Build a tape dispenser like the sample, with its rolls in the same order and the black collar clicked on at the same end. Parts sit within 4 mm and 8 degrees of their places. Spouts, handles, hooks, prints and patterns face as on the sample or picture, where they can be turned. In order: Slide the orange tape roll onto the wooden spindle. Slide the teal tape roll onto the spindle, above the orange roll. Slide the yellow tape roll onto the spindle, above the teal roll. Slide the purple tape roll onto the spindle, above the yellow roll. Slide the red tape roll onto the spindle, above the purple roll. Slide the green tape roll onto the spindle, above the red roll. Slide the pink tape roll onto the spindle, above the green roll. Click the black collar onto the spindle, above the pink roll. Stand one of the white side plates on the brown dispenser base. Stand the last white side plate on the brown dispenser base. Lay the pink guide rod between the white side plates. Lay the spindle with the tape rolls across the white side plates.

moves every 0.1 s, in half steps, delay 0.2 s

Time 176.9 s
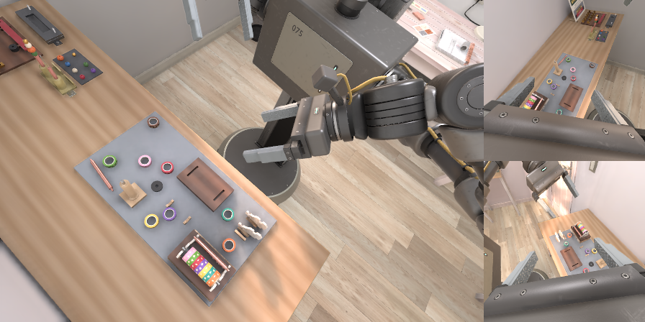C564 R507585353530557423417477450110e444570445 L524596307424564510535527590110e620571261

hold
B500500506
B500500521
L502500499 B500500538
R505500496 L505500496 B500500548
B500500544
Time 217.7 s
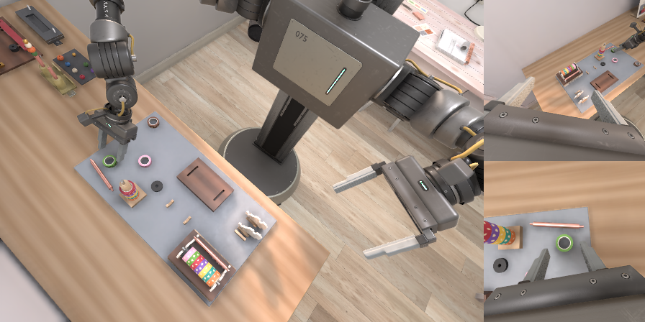C564 R432683329473586457415500552060e433601415 L564596270428564473488527596110e668574273

R489532481
R488538482
R490530485
R495518491
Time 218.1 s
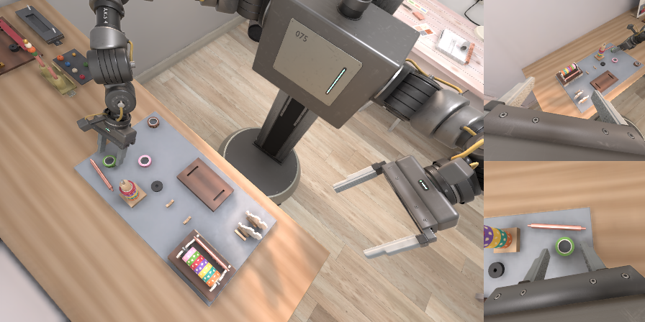C564 R430688326474586457415500552060e434604412 L564596270428564473488527596110e668574273

hold
R500500500
hold
R500500500500500500476
hold
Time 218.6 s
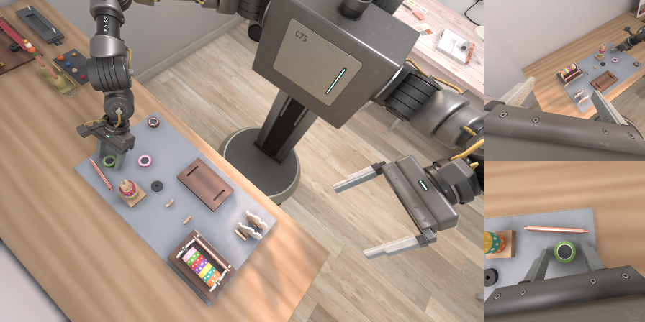C564 R429690325473586457415500552060e434605411 L564596270428564473488527596110e668574273

hold
hold
hold
hold
R500496500
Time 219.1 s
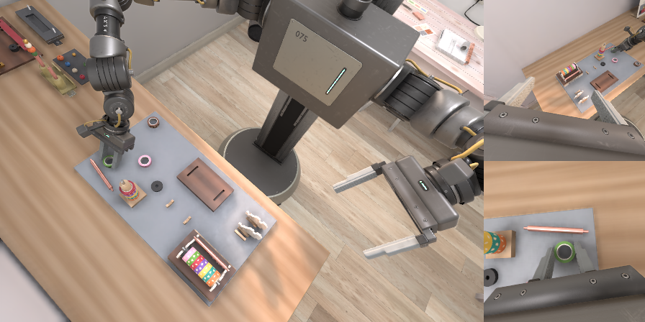C564 R429690325473586457415500552038e434605411 L564596270428564473488527596110e668574273

R500476500
R504454498
R511430487
R520414478
R527408469e514438472
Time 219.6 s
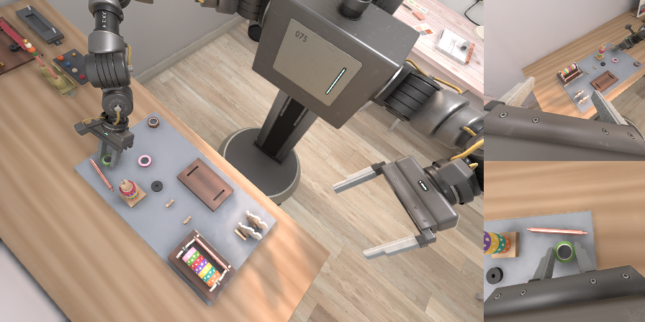C564 R430684325473586457415500552038e434601411 L564596270428564473488527596110e668574273

R530410467
R531410465
R533414461
R538424454
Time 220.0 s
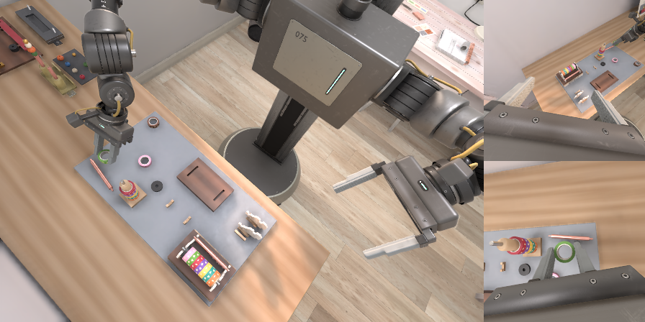C564 R435665319473586457415500552038e437589405 L564597270428564473488527596110e668574273

R547440444
R555474438
R555508438500498500500
R540530453
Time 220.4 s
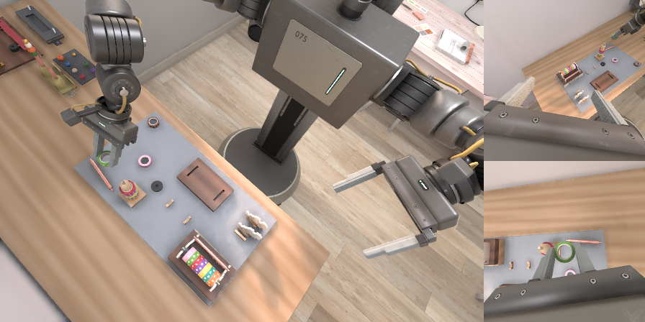C564 R444650308473586457415500552038e444581393 L564596270428564473488527596110e668574273

R522532474
R509520491
hold
hold
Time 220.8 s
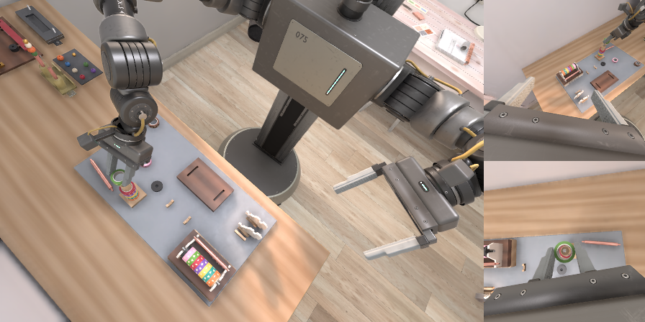C564 R452656300474586457414500552038e447584385 L564597270428564473488527596110e668574273

hold
R497516499e501502497
R496532500
R497546499
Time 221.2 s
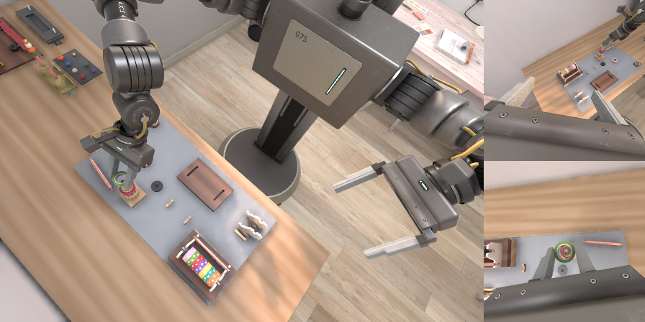C564 R452656300474586457414500552038e447584385 L564596270428564473488527596110e668574273

R498552501
R500546500
R500534500
R500518500
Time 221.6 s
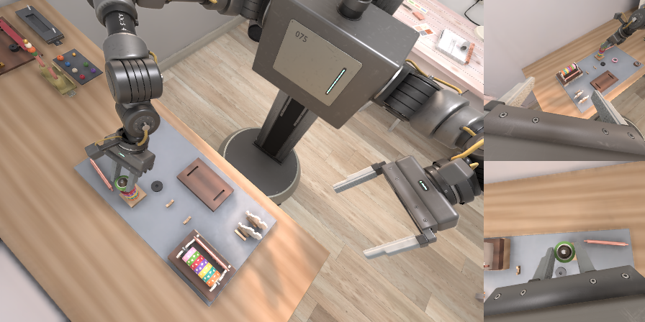C564 R451664300474586457414500552038e446589384 L564596270428564473488527596110e668574273

hold
hold
hold
R500500500500500500521
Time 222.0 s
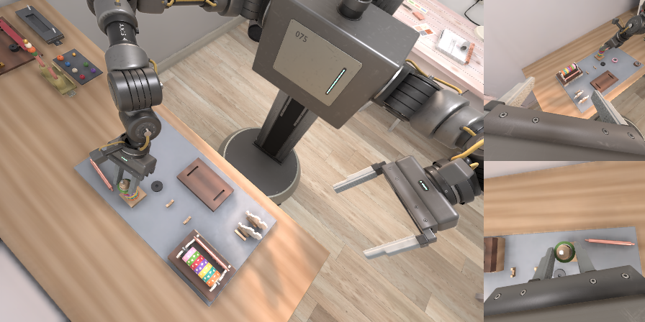C564 R451669300474586456414500552038e446592384 L564596270428564473488527596110e668574273

hold
hold
hold
hold
hold
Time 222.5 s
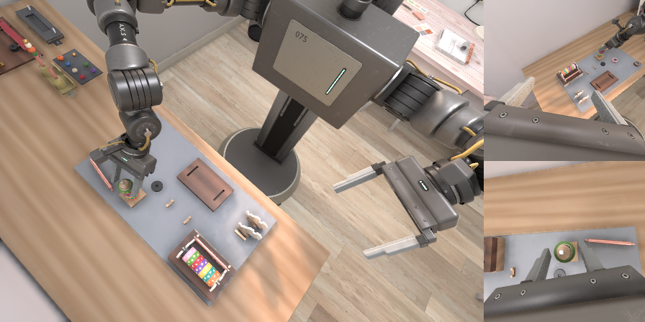C564 R451669300474586456414500552059e446592384 L564596270428564473488527596110e668574273

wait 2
R501496502
R506482511
R514472525
R521488550500502500500
R523514572
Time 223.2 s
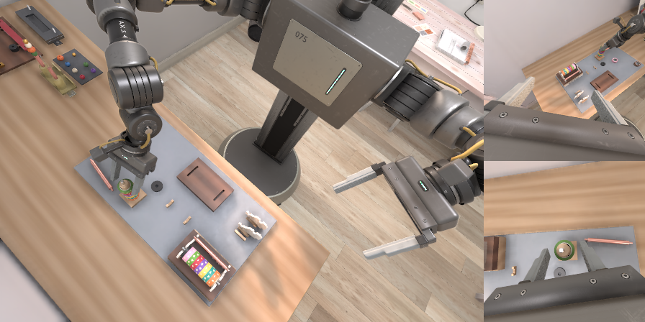C564 R452666302474586456414500552059e445590385 L564597270428564473488526596110e668574273

R518536586502504499500
R512546592e473516551
R510552588502502499500
R509554579502502499500
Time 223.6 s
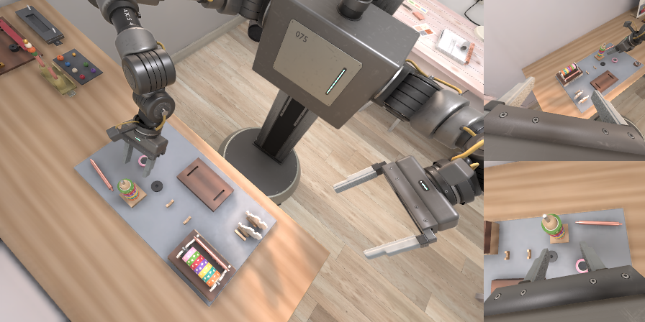C564 R456671319473586457416500554059e440592394 L564596270428564473488527596110e668574274

R507550558
R502540533502502499500
R501524515
hold
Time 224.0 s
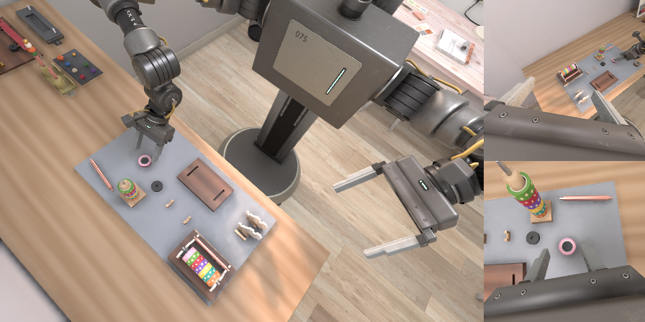C564 R457681331472586458416500554059e437596400 L564596270428564473488527596110e668574273

hold
hold
R493516492
R490532485
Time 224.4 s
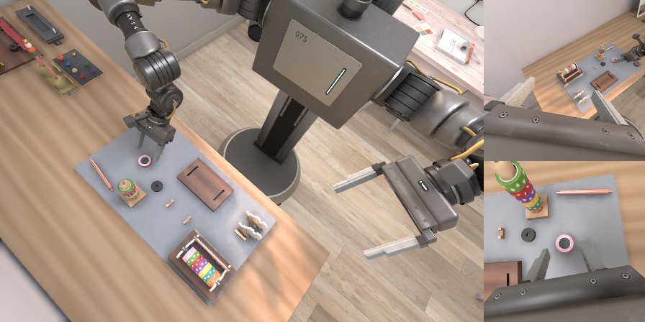C564 R457682332472587459416500555059e437598401 L564596270428564473488527596110e668574273

R488538482
R490532485
R493518492
hold
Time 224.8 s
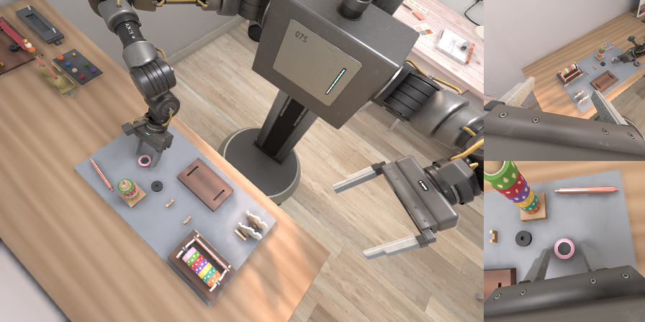C564 R455689328473587459416500555059e437604400 L564596270428564473488527596110e668574273

hold
hold
R500500500500500500477
hold
hold
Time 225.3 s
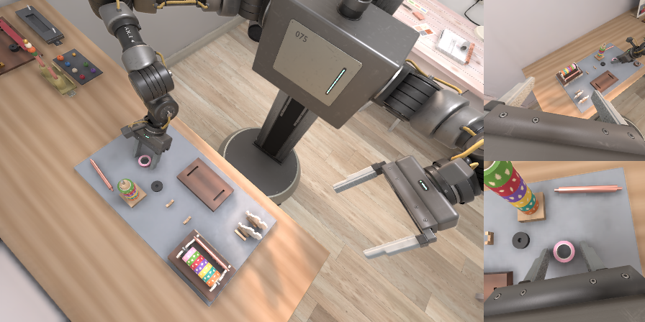C564 R455690328472587459416500555059e437604400 L564596270428564473488527596110e668574273

hold
hold
hold
R502496499500500500497
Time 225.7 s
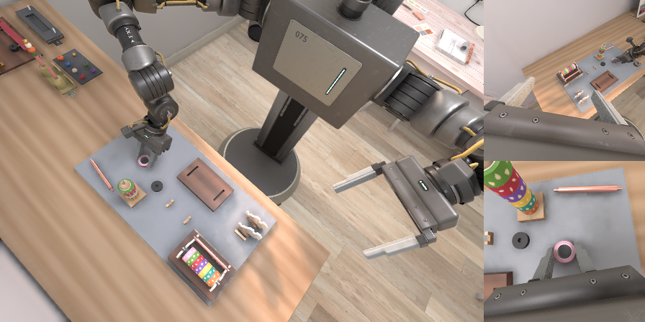C564 R455690328472587459416500555038e437604400 L564596270428564473488527596110e668574273

R502472499
R500446500e502456504
R498418496
R500402491500498500500
R499396473
